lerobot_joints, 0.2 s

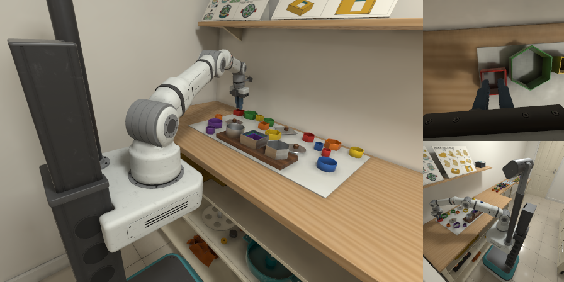R joints -26 67 37 -4 67 26, 772 335 57, 17 1 -99, 4 -100 0, 14. Torso joints 502. Base. Camera -187 -531 433, 59 68 -43, 77 -64 4
{"j1.pos": -26.3, "j2.pos": 67.2, "j3.pos": 37.1, "j4.pos": -4.3, "j5.pos": 66.8, "j6.pos": 25.6, "grip.pos": 13, "t1.pos": 501.8, "forward.pos": 0.0, "left.pos": 0.0, "turn_left.pos": 0.0}

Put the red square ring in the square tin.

{"j1.pos": -26.2, "j2.pos": 67.2, "j3.pos": 39.1, "j4.pos": -4.3, "j5.pos": 64.5, "j6.pos": 25.5, "grip.pos": 13, "t1.pos": 501.8, "forward.pos": 0.0, "left.pos": 0.0, "turn_left.pos": 0.0}
